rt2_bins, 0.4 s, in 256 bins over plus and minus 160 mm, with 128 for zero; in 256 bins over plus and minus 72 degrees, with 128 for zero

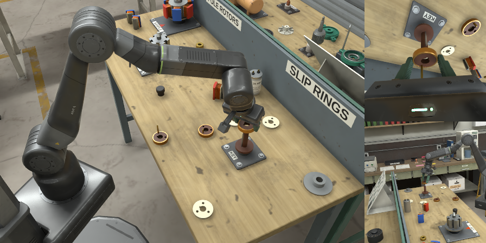R 418 -508 148, 40 -4 -91, 11 99 0, 56. Camera -311 -716 903, 60 37 -71, 48 -88 -4

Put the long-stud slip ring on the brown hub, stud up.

0 128 127 109 128 128 128 144
